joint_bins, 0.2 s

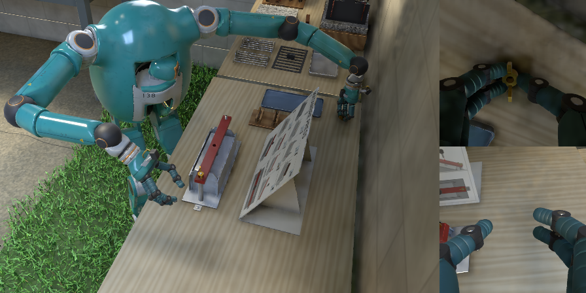R joints 76 68 -52 95 83 -42 92, 655 -173 179, 60 52 -61, 65 -76 0, 45, tips 0 -31 146, 12 30 146, -12 31 146. L joints 64 81 -59 47 -82 78 -41, 472 653 17, 0 1 -100, 94 -35 0, 9, tips 0 13 144, 12 -12 146, -12 -13 146. Torso joints 448. Base. Camera 1399 -475 1066, -64 38 -67, 49 87 3

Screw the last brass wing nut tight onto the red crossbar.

128 128 128 128 128 128 128 90 128 128 128 128 128 128 128 128 128 128 128 128 128 128 128 128 0 128 128 128 128 128 128 128 128 128 128 128 128 128
